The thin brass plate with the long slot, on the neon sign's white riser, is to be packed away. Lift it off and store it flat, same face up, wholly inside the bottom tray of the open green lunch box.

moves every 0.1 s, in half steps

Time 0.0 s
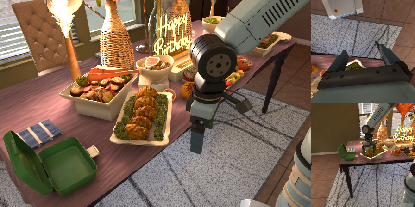C534 R525607361500600500455500411094e611478369

R500498500500500500460
R502496514500506500460
R506494538500516500460
R508490563500524500466
R510488586500528500500
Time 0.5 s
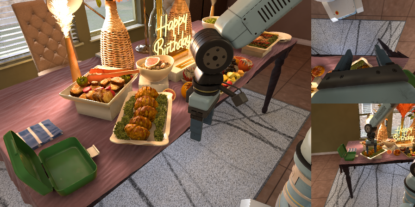C534 R526606370500600500444500417063e613478370

R512486599500528500500
R514486609500526500500
R514486611500526500500
R514486613502526500500
R512486613502526500500
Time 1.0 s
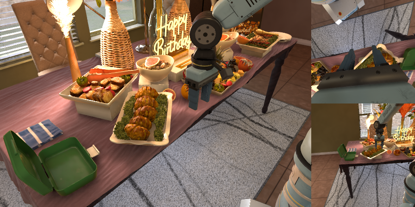C534 R529603396500600499427500431052e615477374

R512486613502526500500
R512486613500526500500
R514486613500526500500
R512488613502526500500
R514488611502526500500
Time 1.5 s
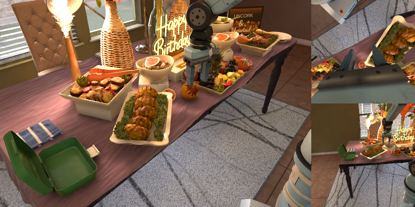C534 R532600426500600499413500451052e611478379

R514490611502526500500
R512492613502526500500
R512492613500526500500
R514492613500526500500
R514494613502526500500
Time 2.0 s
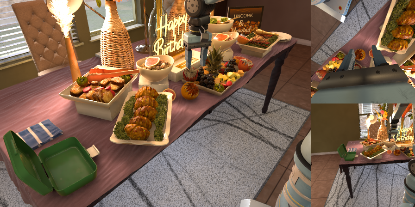C534 R535598456500600499404500473052e601481388

R512496612502526500500
R512498613502526500500
R512498613500526502500
R514498613500526500500
R514496613502526500500e452534556
